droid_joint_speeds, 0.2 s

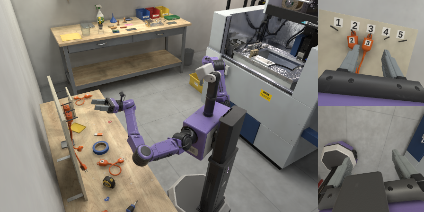R joints 156 14 -44 88 30 -78 -26, 414 -569 171, 0 0 -100, 0 -100 0, 94. L joints 156 78 46 116 -142 -123 -67, 465 541 479, 32 88 36, 94 -34 0, 52. Torso joints 588. Base. Camera -483 1110 1240, 53 -62 -59, -75 -66 2

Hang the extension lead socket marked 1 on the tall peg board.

[-0.02, 0.01, 0.01, -0.02, 0.00, -0.01, 0.01, 0.00, -0.02, -0.03, 0.00, -0.02, 0.01, 0.00, 0.02, 0.45, 0.000, 0.076, -0.001, -0.09]
